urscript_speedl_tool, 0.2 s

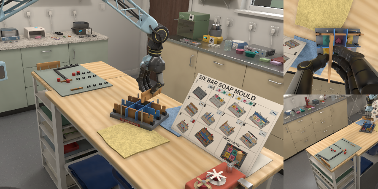R 69 509 1228, -5 100 3, -82 -6 57, 3, tips 0 -15 176, 30 11 178, 0 11 178, -30 11 178. Camera 681, 2 40 92, 100 -5 0

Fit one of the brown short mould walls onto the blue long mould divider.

speedl(in_tool([0.058, -0.147, 0.036, 0.02, 0.01, -0.16]), a=5)
rq_move(255)
set_thumb([0.000, 0.000, 0.000])
set_index([0.000, 0.000, 0.000])
set_middle([0.000, 0.000, 0.000])
set_ring([0.000, 0.000, 0.000])
